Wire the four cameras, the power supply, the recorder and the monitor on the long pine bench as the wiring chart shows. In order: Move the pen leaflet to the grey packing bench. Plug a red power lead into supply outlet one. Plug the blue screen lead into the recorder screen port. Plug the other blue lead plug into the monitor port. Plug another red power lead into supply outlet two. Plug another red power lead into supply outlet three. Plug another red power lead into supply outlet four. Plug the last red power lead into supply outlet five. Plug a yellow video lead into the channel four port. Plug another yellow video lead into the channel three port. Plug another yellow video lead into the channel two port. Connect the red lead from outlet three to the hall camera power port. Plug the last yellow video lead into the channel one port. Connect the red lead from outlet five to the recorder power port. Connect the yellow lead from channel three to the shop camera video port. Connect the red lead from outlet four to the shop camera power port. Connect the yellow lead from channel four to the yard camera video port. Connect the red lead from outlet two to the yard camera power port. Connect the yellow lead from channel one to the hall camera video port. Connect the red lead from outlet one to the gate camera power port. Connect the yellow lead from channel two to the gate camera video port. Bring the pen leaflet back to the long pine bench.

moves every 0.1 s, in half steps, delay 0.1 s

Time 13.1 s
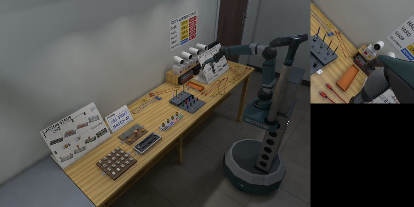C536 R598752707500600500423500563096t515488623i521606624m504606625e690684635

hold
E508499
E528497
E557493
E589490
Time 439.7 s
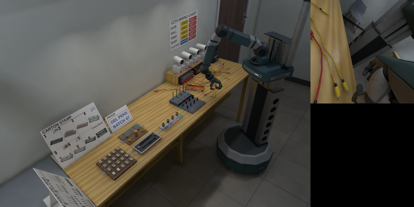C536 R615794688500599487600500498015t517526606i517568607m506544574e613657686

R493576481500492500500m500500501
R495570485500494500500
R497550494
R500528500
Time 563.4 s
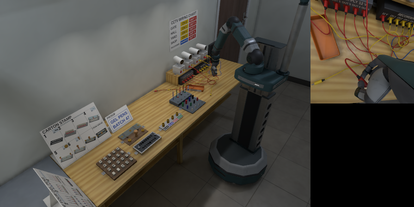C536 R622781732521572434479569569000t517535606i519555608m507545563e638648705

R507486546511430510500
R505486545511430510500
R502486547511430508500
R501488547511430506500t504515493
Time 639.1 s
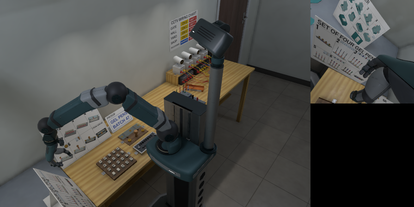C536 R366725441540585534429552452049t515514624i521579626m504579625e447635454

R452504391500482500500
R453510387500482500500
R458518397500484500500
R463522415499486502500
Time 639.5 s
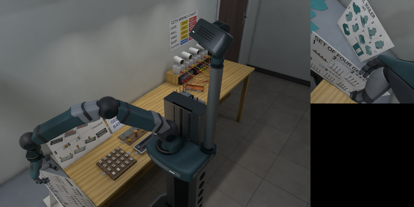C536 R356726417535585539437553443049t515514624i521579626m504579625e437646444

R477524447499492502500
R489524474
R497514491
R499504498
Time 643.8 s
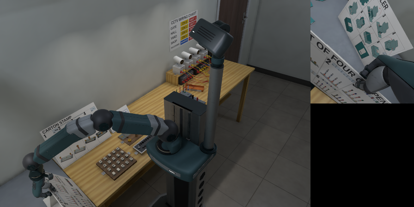C536 R353750414533585541439552440000t515541624i520552625m504553625e429659439

hold
R500488500m500490494
R502474501
R503450503
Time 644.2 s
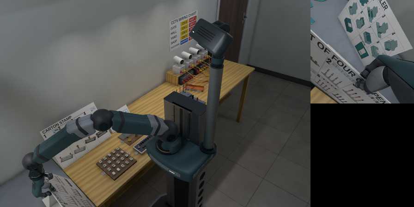C536 R353749414533585541439552440000t515541624i519553625m504553625e430659439

R506430506500502500500
R510412507
R514406509
R517402512501502498500
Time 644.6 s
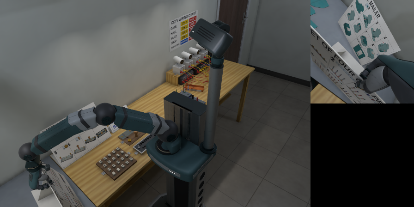C536 R355733415533586540438552441000t515541624i519553625m503552624e433652441

R522404515501504498500
R533412521500506500500
R547422529500510500500
R560434535499514498500
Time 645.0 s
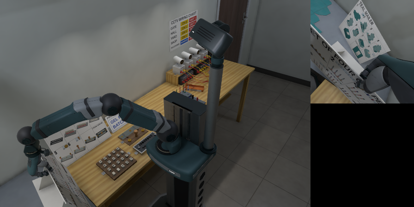C536 R361713418534586539436551443000t515541624i519553625m503552624e441642444

R565446539499516498500
R567458541499516498500t503530484m501492496
R567466540499516498500
R560474535499516498500
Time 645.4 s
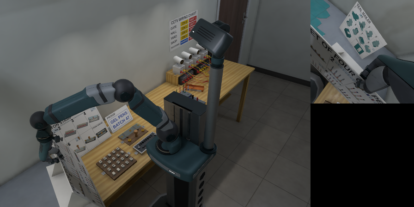C536 R375703427539586534430551450000t515541624i519553625m503553624e455630450

R547480529501512498500
R531488520501508498500
R519492512t502529485i501480490m502491496
R509496505501502498500
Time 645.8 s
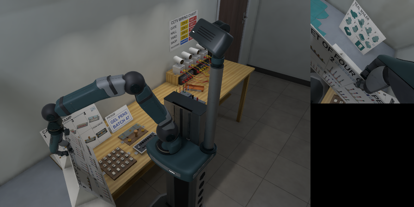C536 R385699432542586530426551456000t515541624i519553625m503553624e466623454

R501498502
hold
hold
R501498498
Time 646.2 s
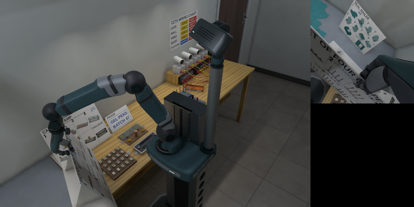C536 R385699433542586530426552456000t515541624i520553625m505553625e467623455

B498500499
B493500499
B486500500
B480500500
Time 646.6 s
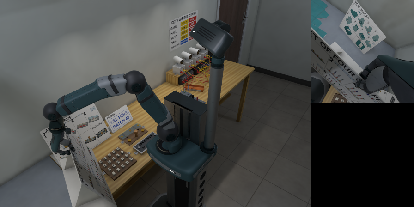C536 R387699435542586530426552456000t515541624i520553625m505553625e469623457

B474500500
B469500500
B464500500
B459500500
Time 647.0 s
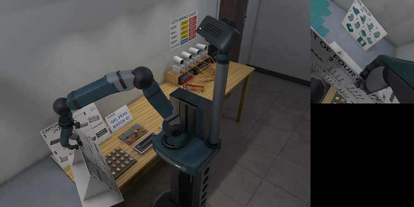C536 R394699443542586530426552456000t515541624i520553625m505553625e475623463

B454500500
B450500500
B446500500
B441500499
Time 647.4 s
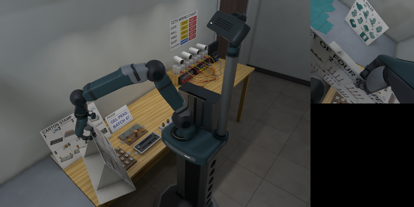C536 R408699458542586530426552456000t515541624i520553625m505553625e488623478

B438500499
B435500500
B433500500
B430500499
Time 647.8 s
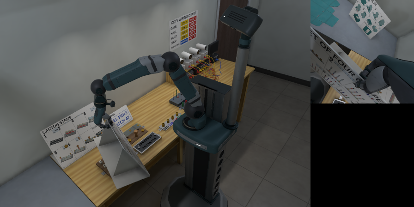C536 R427699479542586530426552456000t515541624i520553625m505553625e507623498

B429500499
B428500500
B427500500
B426500500
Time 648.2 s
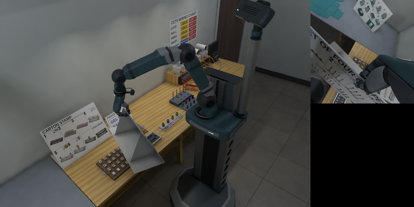C536 R448699502542586530426552456000t515541624i520553625m505553625e527623520

B426500499
B427500499
B428500499
B430500500
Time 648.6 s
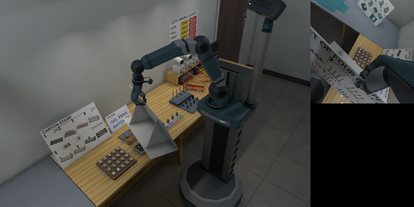C536 R470699526542586529426552457000t515541624i520553625m505553625e549623544

B431500500
B434500500
B437500499
B440500499
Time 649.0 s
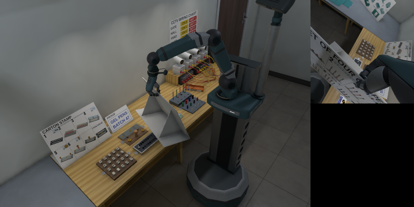C536 R490699548542586529426551457000t515541624i520553625m505553625e570623566

B443500500
B448500500
B452500500
B457500500
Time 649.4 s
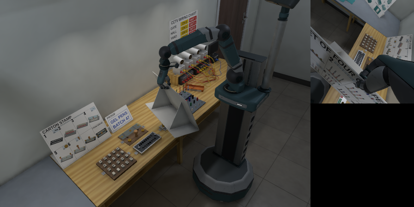C536 R507699565542586529426551457000t515541624i520553625m505553625e587623585

B461500500
Rt501529486i500481491m500490495 B466500499
B472500499
B478500500
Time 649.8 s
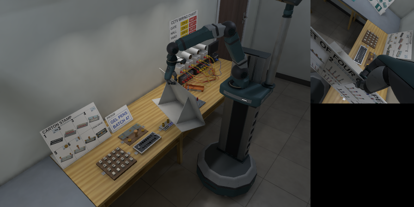C536 R519699579542586529426551457000t515541624i520553625m504553625e600623599

B483500500
B489500500
B495500500
B498500498
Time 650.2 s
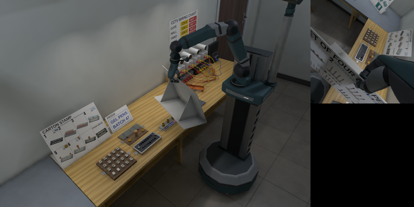C536 R522699582542586529426551457000t515541624i519553625m504553625e604623603

B499500492
B498500483
R501498502 B496500474
B494500467
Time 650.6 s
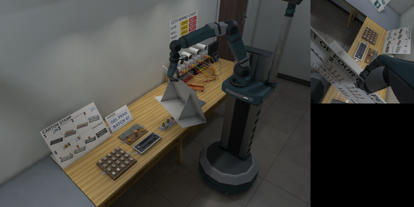C536 R521699589544586527424552460000t515541624i519553625m504553625e604623606

R501498502 B493500460
R500498502 B492500453
B490501447
R500498502 B489501441
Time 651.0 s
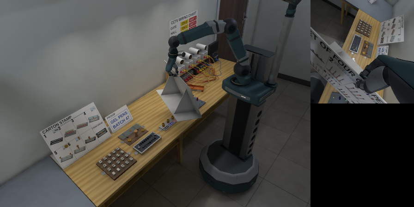C536 R520699609547586521419552471000t515541624i519553625m504553625e605623615

B489501436
B488501431
R500500500 B487501427
B486501423
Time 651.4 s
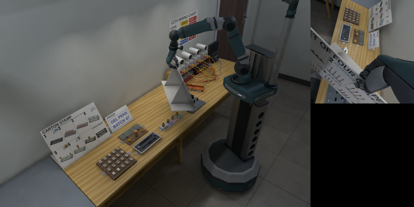C536 R523699635550586512416552486000t515541624i519553625m504553625e607623624

R502498502 B486501420
B486501419
B486501418
B485501417
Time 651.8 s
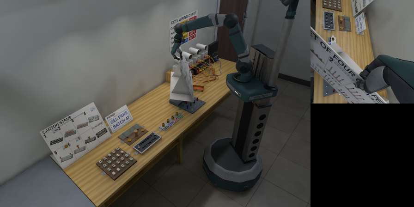C536 R535699668552586500415552507000t515541624i519553625m504553625e613623637

R501498502 B485501417
B485501419
B486501420
B487501423
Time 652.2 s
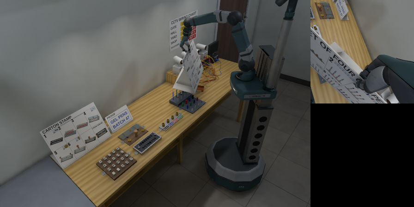C536 R558699702550586485420552530000t515541624i519553625m504553625e625623652

B487501427
B488501431
B489501435
R499498499 B489501441
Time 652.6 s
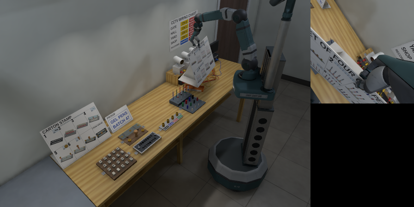C536 R578699721546586476427552545000t515541624i519553625m504553625e634623658

B490501448
B492501454
B493501461
B494501468
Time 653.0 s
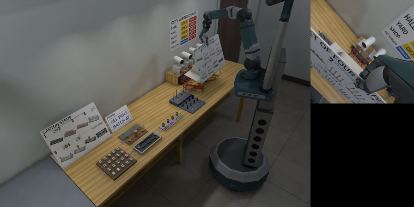C536 R597699733542586470435552556000t515541624i519553625m504553625e643623662

R498498499 B496501475
B498501483
R497500498 B499501491
hold
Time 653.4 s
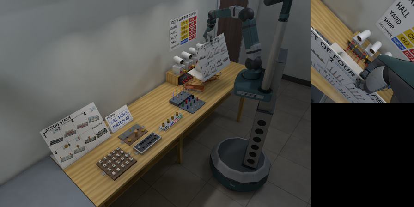C536 R605699737540586467439552560000t515541624i519553625m504553625e647623664

hold
hold
hold
R512500500 B500500500
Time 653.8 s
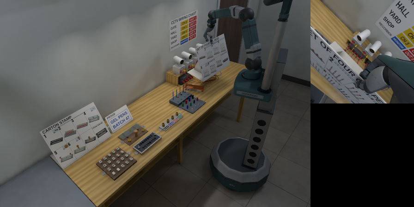C536 R605699737540586467439552560000t515541624i519553625m504553625e647623664

R527500502
R551500506501498498500
R572502509501496498500
R591506512499496497500
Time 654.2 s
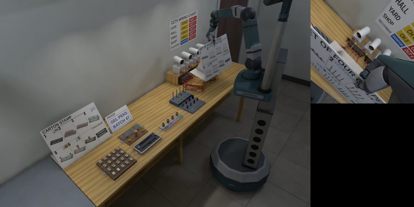C536 R613700738540586468438552560000t515541624i519553625m504553625e650622663

R601508516499496497500
R604510518500496496500
R603514520
R603518524
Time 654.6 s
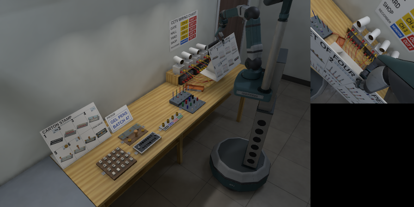C536 R635702742543585469438553558000t514541624i519553625m504553625e656621661

R601522527500498496500
R597532534
R590542542
R575556547501498498500
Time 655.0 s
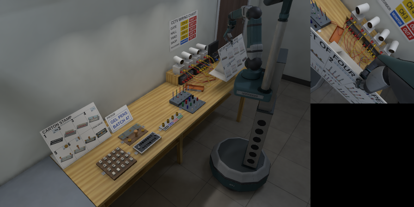C536 R655708748545584469439554558000t514540624i519553625m504553625e660622665

R561570550501498498500
R546584540
R535592531
R522594521
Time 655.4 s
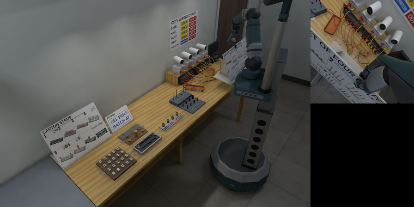C536 R667725758546583470439555557000t514540624i519553625m504553625e663628677

R511588512
R504568505
R502544501
R500528500
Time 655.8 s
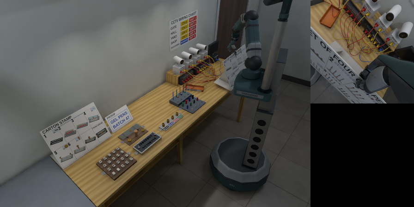C536 R670742760546583470439555557000t514540624i519553625m504553625e665634687

R498522499
R495518504
R490514508
R487512513
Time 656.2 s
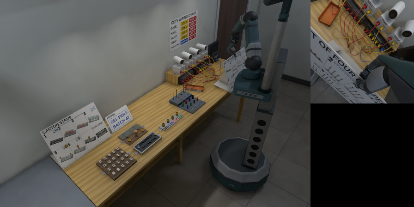C536 R669747761546583470439554558000t514540624i519552625m504553625e664636689

R483510516
R483510516
R483510516
R484510514
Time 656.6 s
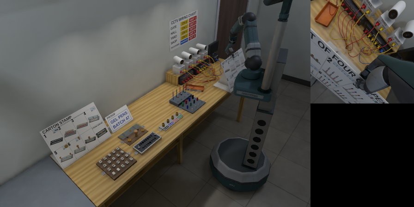C536 R665749764546584470439554557000t514540624i519552625m504553625e663639693

R488510511
R492508509
R494506506
hold
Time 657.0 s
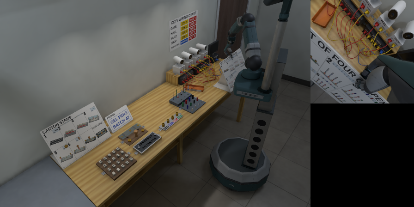C536 R663750766546584470439554558000t514540624i519552624m504553625e662641695

Rt501530485i500484492m501490494
hold
hold
R499500502
Ri499486493
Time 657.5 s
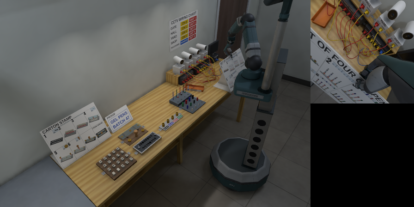C536 R663750767546584470439554558000t514540624i521551624m504552624e662641695

hold
hold
Rt502530485i496488494
R500498500
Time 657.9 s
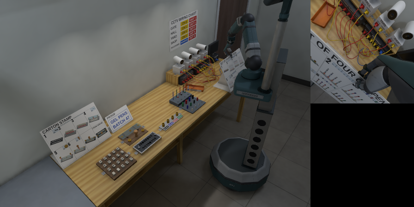C536 R663750767546584470439554558000t514540624i524551624m504553625e662641695

hold
Ri497485493
hold
R500500500t502523489i498487494m501491495
Rt501509497i500495498m500496498
Rt500499500i501501500m500501500
Rt500497500i501503500m500503500
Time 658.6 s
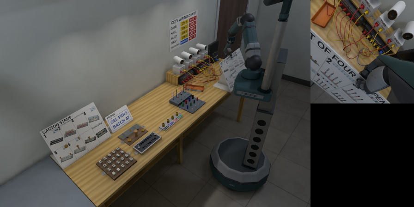C536 R663750767546584470439554558000t514541624i521553625m504554625e662641695

Rt500496500i500505500m500505500
Rt501484500i501515500m500514500
Rt501473500i499522501m500520500
Rt501465500i499530501m500532500
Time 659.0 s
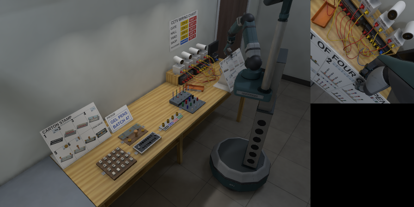C536 R663750767546584470439554558010t514534624i522559625m504560625e662641695

Rt501463499i499535500m500536501
Rt500473498i500527499m500528500
Rm500517500
Ri500507498m500507499
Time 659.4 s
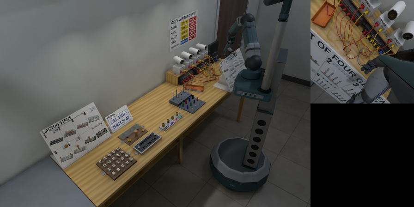C536 R663750767546584470439554558092t515492624i521599626m504599626e662641695

hold
hold
hold
hold
